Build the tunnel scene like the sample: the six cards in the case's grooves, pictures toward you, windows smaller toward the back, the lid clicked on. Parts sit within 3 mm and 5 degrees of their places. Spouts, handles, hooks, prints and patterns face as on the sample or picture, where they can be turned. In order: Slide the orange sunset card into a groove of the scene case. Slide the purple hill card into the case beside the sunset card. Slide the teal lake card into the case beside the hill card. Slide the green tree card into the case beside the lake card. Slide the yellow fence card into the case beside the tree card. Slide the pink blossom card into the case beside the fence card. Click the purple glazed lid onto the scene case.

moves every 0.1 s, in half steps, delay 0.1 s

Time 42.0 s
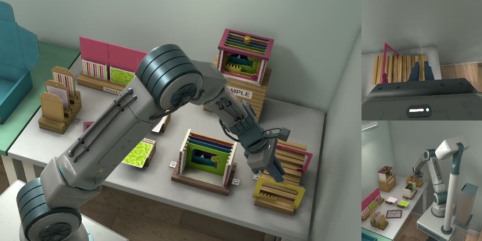C545 R592755451560578484470503405013e512645420

hold
hold
hold
R504508499
R509516498
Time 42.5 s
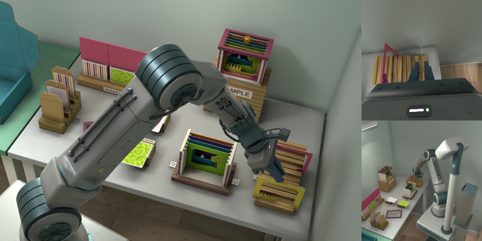C545 R592755451560578484470504405013e512645420

R513526497
R512530496
R508530497
R504522499
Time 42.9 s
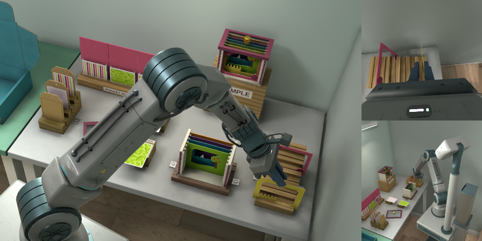C545 R595760450560578484470504405013e515648422

hold
R500502500
hold
R500500500501500502487
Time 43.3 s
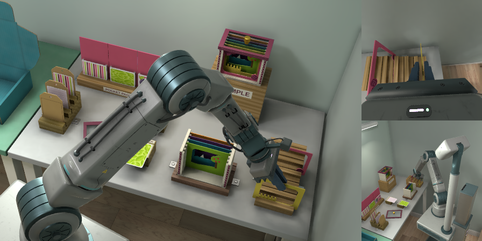C545 R595763450560578484470504405013e516650423

hold
hold
hold
hold
hold
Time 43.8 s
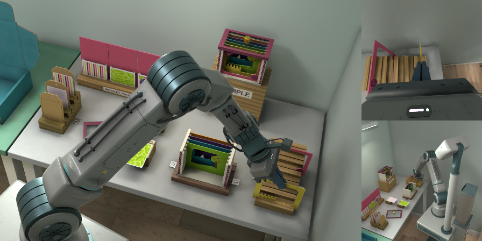C545 R595763450560579485470504405002e516650422

R500488500
R499474498
R494460499
R491448502
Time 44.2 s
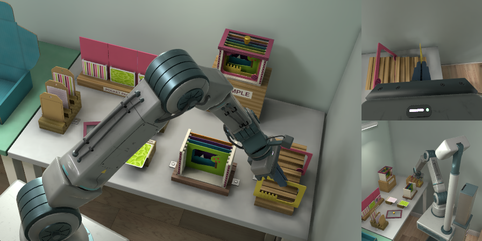C545 R595760450560579485470504405002e515649421

R482428506
R470414507
R461406512
R453410518498500501500
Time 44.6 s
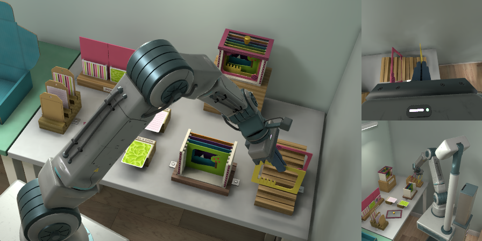C545 R590744451560579485470504405002e507641417

R436430529
R418454538498500504500e451472492
R407478543498500504500e460480500
R404492546499500506500
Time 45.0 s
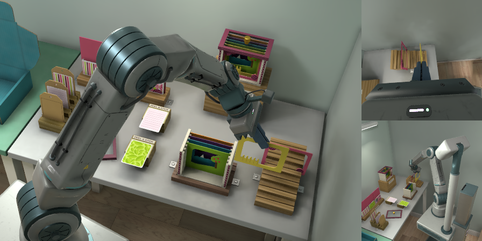C545 R575730458558580484470503405002e495632414

R404498548498500507500
R405500547
R416504542498500504500
R430506533498500504500
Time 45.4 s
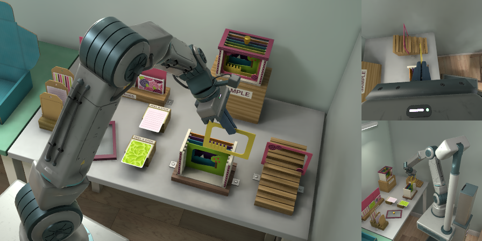C545 R555730469556581483470501404002e488630416

R453512524
R473516511501500502500
R490512503
hold
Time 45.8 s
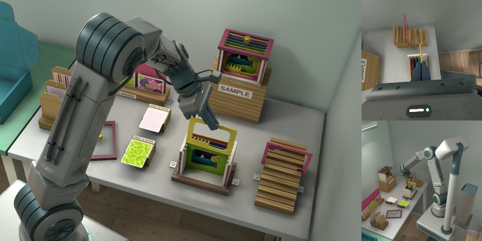C545 R546732473554582483470500404002e485630419

hold
hold
R500500500
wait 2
R500502500
R500506500
R500510500
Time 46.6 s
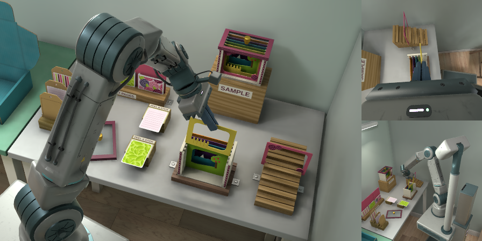C545 R546733473554582483470500404002e485630419

R500512500
R500510500499500498500
R502508499498500497500
R502508499
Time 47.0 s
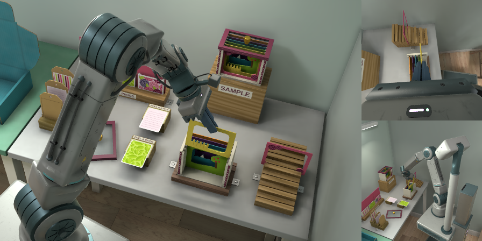C545 R546735473555582483471500404002e486630420

R500510500
R500512500
R500512500
R500510500
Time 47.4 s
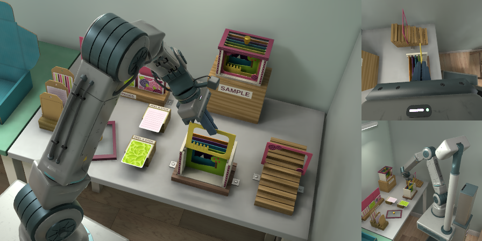C545 R546737473555581482470500404002e487631422

hold
hold
hold
R499508498500500497500
R497520500499500496500
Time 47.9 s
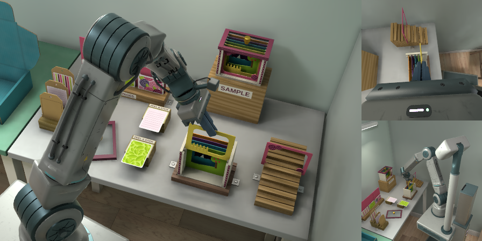C545 R546738473555581482470499404002e488632422

R496538501498500494500
R497552502
R498564501500500497500
R500570500e535534536
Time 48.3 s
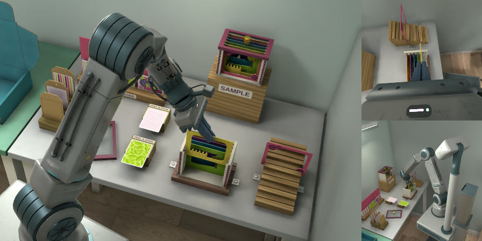C545 R545746473558579482470500404002e490635427

R498560501
R500546500
R499532498
R499522498
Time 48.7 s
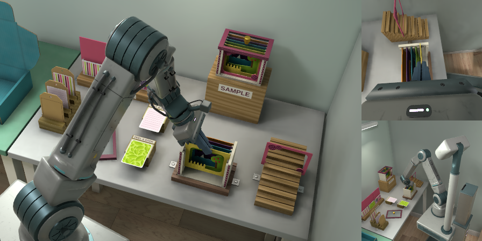C545 R545758473559579482470500405002e496641434

R500512500
hold
hold
R500500500500500500510
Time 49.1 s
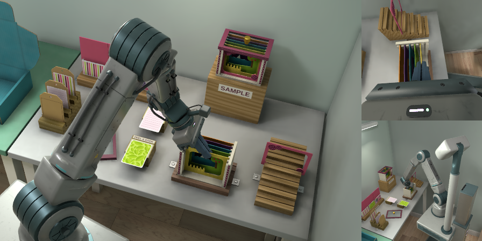C545 R545761473559579482470500404002e497642435

R500500500500500500506
R499500498
hold
hold
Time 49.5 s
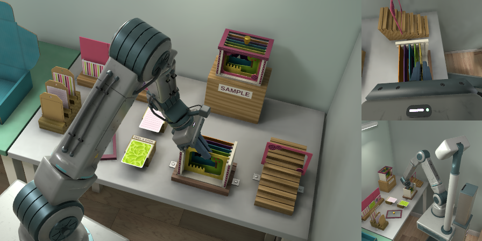C545 R545761473559579482470500404005e497642435

hold
hold
R506490498
R514480495
